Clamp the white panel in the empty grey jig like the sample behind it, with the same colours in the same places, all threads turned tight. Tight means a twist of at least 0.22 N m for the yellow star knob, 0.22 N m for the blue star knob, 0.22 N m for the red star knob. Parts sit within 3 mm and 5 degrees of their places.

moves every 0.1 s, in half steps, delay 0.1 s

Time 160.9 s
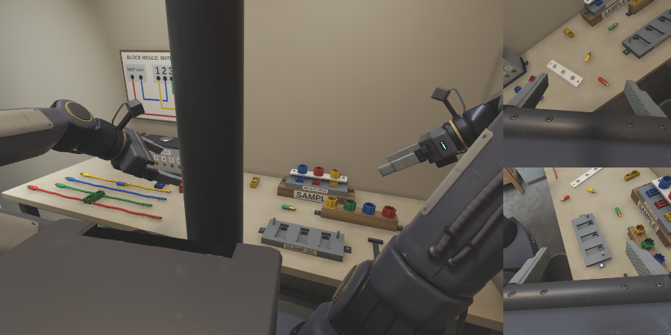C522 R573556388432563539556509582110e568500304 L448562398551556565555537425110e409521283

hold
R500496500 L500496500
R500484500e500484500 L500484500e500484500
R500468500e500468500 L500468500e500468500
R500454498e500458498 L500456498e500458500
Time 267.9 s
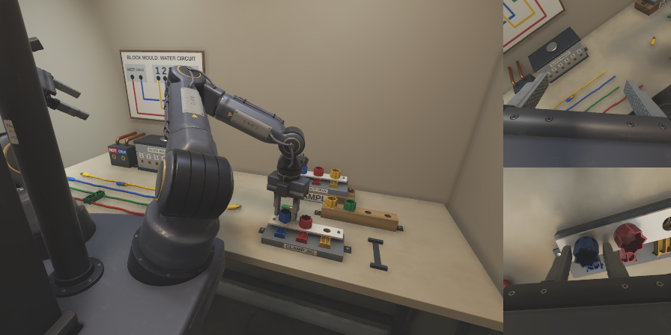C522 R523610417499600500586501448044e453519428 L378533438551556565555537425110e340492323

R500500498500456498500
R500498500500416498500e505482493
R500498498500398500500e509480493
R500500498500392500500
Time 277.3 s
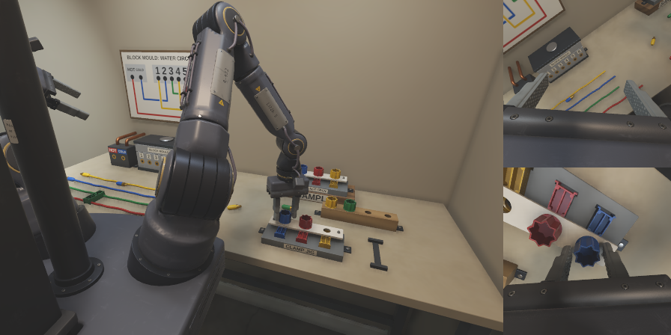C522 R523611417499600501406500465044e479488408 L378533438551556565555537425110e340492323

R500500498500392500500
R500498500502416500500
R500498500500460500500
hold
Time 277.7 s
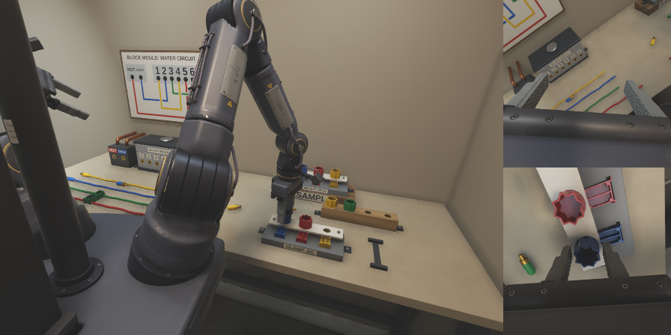C522 R523611417499600500448500415044e487484402 L378533438551556565555537425110e340492323

R500498498500500500500
hold
hold
R500500500500500500460
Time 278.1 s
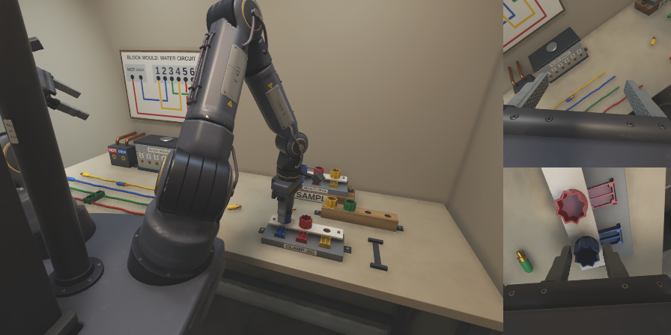C522 R523610417499600500449500414044e487484401 L378533438551556565555537425110e340492323

R500500500500500500460
R500500500500500500460
hold
hold
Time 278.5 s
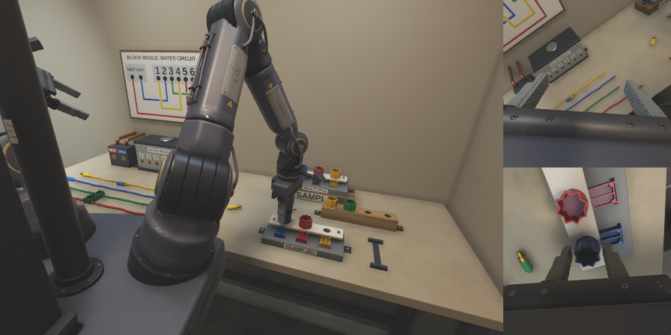C522 R523611418499600500449500414033e487484401 L378533438551556565555537425110e340492323

R500498498500500500467
hold
hold
R500500498500524500500
R500500498500566500500e471510523
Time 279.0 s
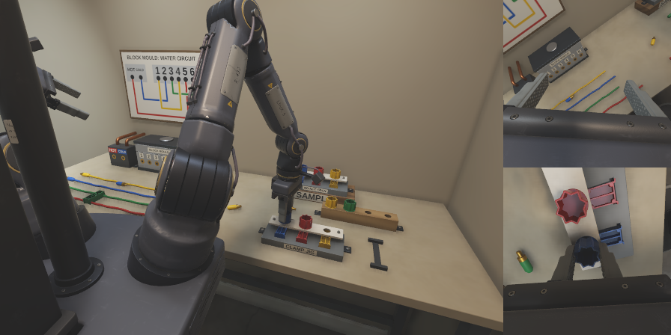C522 R523611417499600500444500417033e487484402 L378533438551556565555537425110e340492323

R500500498500596498500
R500500500500606498500
R500500500500608500500e457524535
R500500500500608500500
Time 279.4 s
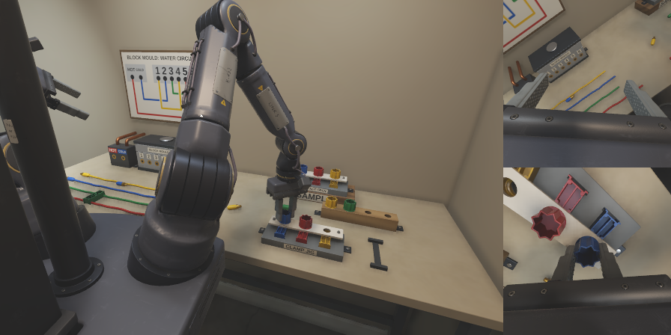C522 R523611417500600500406500467033e481487406 L378533438551557565555537425110e340492323

R500500498498604500500
R500500498500606500500e461532532
R502500498500608500500
R502500500500604500500e464534530
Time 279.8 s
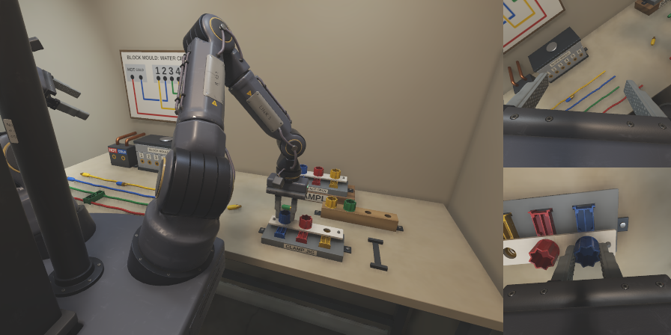C522 R523611417500600500414500551033e470495415 L378533438551557565555537425110e340492323

R502500500500606500500
R500500498500608500500e468536525
R502500498500606500500
R502500498500606500500e473536520
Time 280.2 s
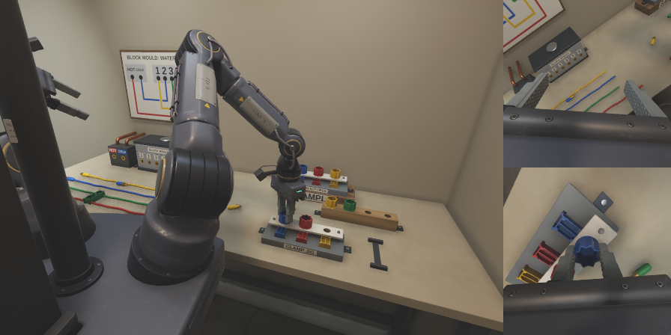C522 R523611417500600500465499594033e465500419 L378533438551557565555537425110e340492323

R502500500500608500500
R502502500498608500500
R502502500500608500500e477536520
R502500498500608498500
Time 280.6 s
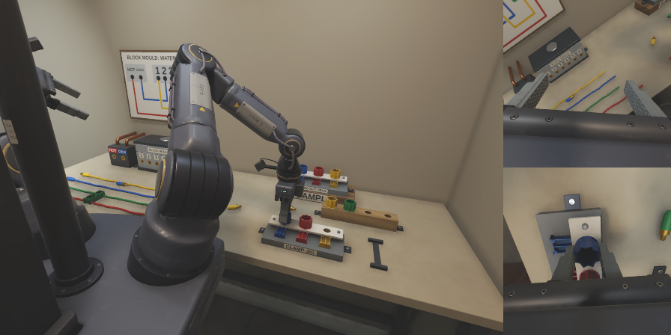C522 R523611417499600500550500587033e459509424 L378533438551556565555537425110e340492323

R502500498500608498500
R502502500500608500500e484528513
R502502500500606500500
R502502500500608498500e483530511
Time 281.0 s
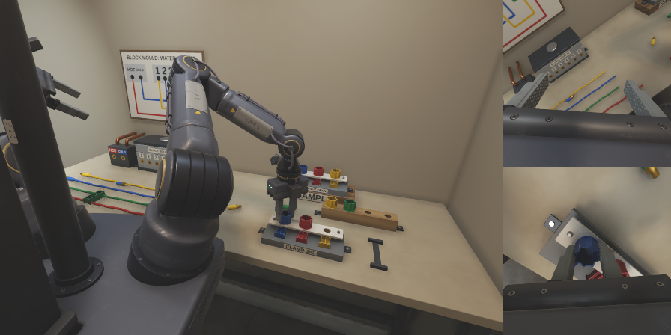C522 R523611417499600500594501535033e457513426 L378533438551556565555537425110e340492323

R502500498500590498500
R502500498502564500500
R502500498502546500500e495512505
R502500500500540500500
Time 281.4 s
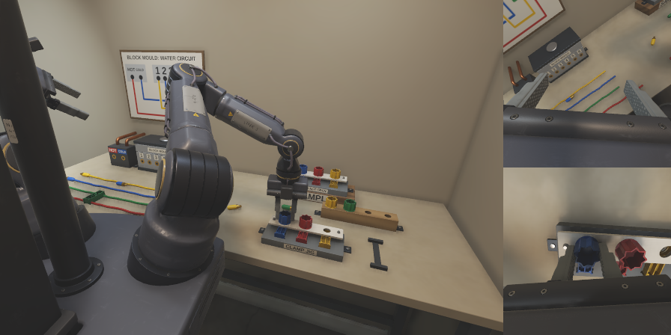C522 R523611417500600500598500478033e454518428 L378533438551556565555537425110e340492323

R502502500500538500500
R502502500502540500500
R502502498502534500500
hold
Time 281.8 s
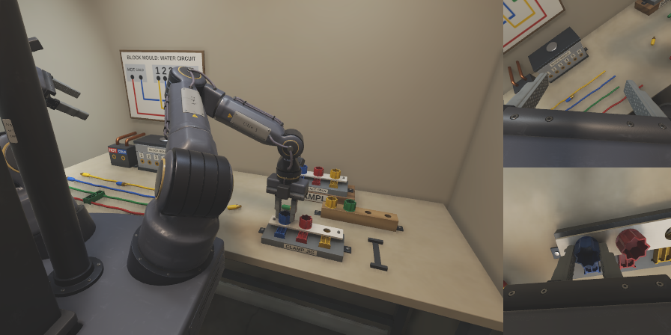C522 R523611418500600500589500454034e453520429 L378533438551556565555537425110e340492323

R500500498500510500500
hold
hold
R502500498500504500510
hold
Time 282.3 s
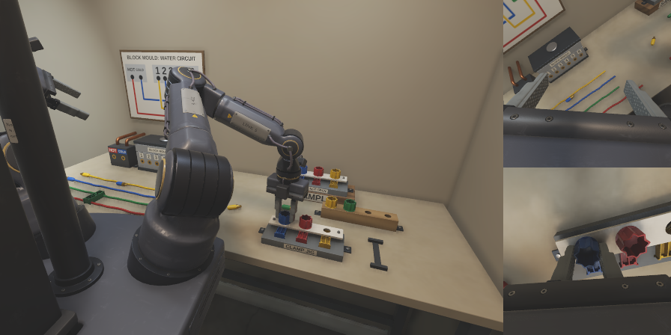C522 R523612418500600500587500450034e453520429 L378533438551556565555537425110e340492323

hold
R500500498
hold
hold
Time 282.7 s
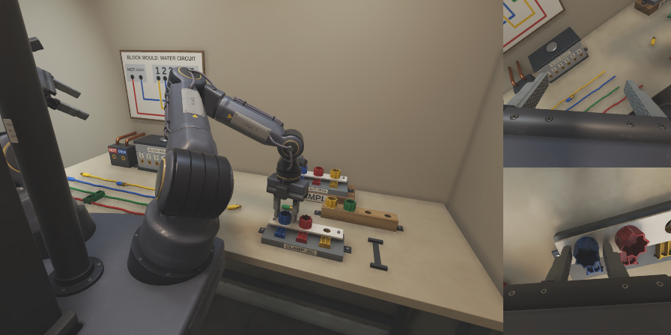C522 R523612418500600500586500449044e453520429 L378533438551556565555537425110e340492323

hold
R502470498500490500503e495488493
R506442501500476500500e493468483
R526432514500450500500e512460484
R546438525500426500500e535460489
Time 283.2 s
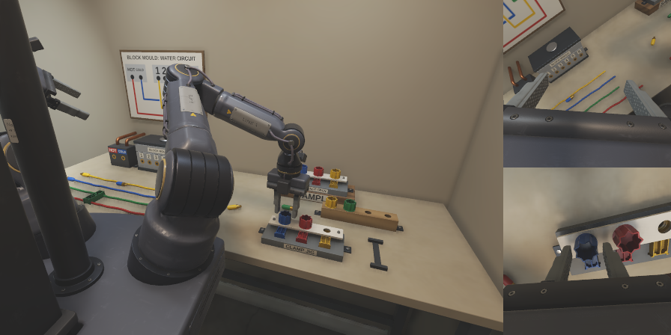C522 R524604418500600500592500460047e453515426 L378533438551556565555537425110e340492323

R562460533500414500500e556468495
R568480536500408500500e567478500
R571492538500406500500e573486501
R573494539500406500500e575490498
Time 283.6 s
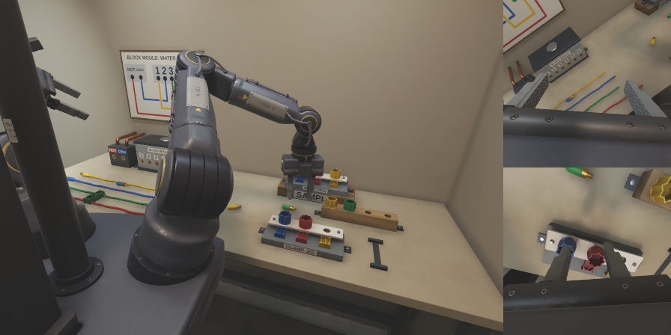C522 R537597425500600500598500522047e466509426 L378533438551556565555537425110e340492323

R573494539502404500500e574492496
R573494539502404500500e572496495
R573494539502404498500e574500493
R569498538500408498500e570506493
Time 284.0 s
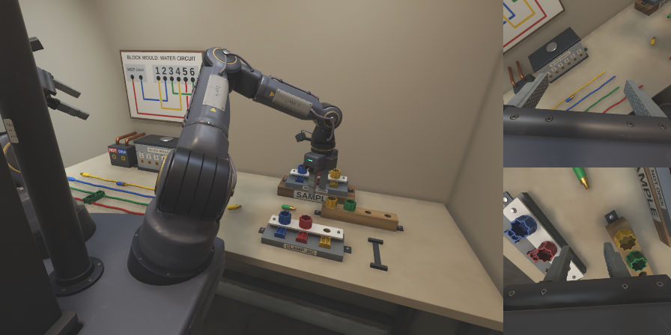C522 R550596433500600500567500574047e478509425 L378533438551556565555537425110e340492323

R560506533500414500500e564512494
R549518527502422500500e556516497
R528528514502444500500
R511528504502466500500
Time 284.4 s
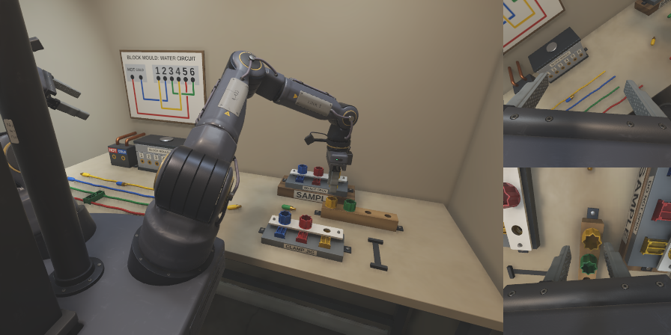C522 R564598441500600500505500600047e494512424 L378533438551556565555537425110e340492323

R502518500500484500500
hold
hold
hold
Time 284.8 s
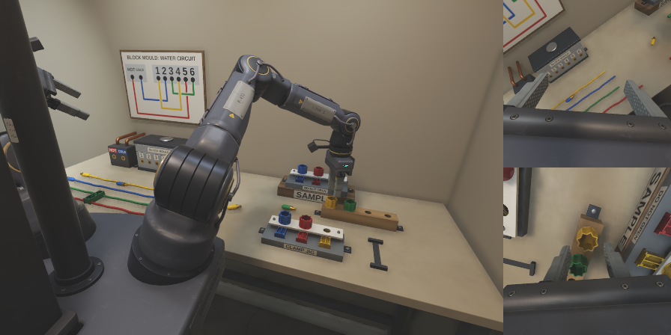C522 R565601441500600500494500600047e495513424 L378533438551557565555537425110e340492323

hold
hold
hold
R497498496
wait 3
R500522500
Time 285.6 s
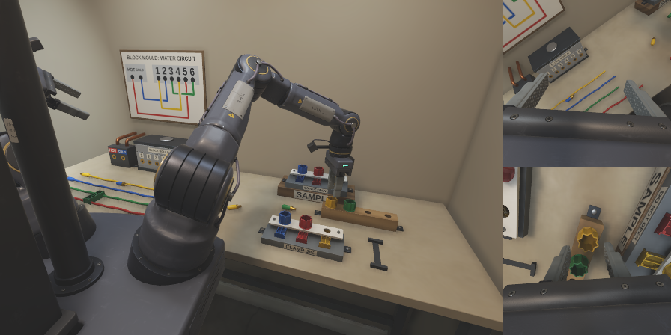C522 R565601441500600500495500600047e495513424 L378533438551557565555537425110e340492323

R498546502
R498552500
R498538498502500498500
R500520498
